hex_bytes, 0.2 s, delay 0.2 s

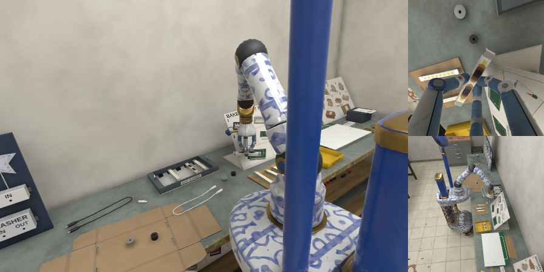R 158 486 988, -1 100 0, 26 0 97, 10, tips 0 -22 147, 8 5 145, -5 6 146. Base. Camera 594, -4 36 93, 99 10 0

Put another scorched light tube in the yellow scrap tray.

5388BB85B8087E6655FFF800800800800800800800800800800800800
